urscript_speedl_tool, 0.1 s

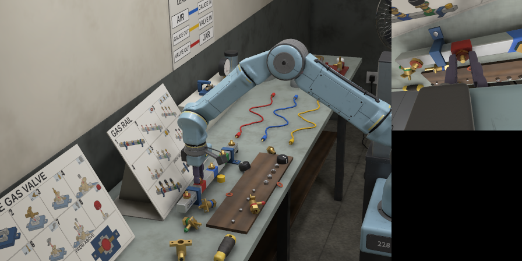R -37 861 1641, 0 100 0, 38 0 92, 21. Base. Camera 925, -2 39 92, 100 5 0

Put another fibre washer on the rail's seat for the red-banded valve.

speedl(in_tool([0.000, 0.000, -0.015, 0.00, 0.00, 0.00]), a=5)
rq_move(188)
set_base([0.000, 0.000, 0.00])
